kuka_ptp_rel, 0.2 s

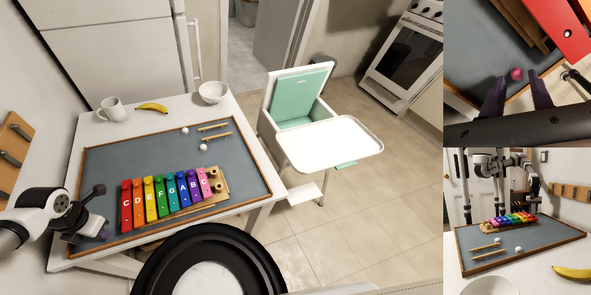R joints -116 106 111 127 89 64 13, 443 320 49, 0 0 -100, -35 -94 0, 33. Torso joints 611. Base. Camera 244 -11 646, 61 -9 -79, -14 -99 0

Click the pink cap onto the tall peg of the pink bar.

PTP_REL {A1 0.46, A2 -0.89, A3 1.43, A4 -0.34, A5 1.53, A6 -0.68, A7 -0.47}
